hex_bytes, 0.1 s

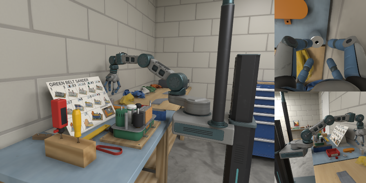R -215 247 1472, -15 97 17, -42 -22 88, 59, tips 0 -39 158, 39 0 158, 0 39 157, -39 0 157. Base. Camera 370, 0 17 99, 100 -1 0

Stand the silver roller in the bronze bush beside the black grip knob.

7F57D58B9800800800A10800800800800800800800800800800800800800800800
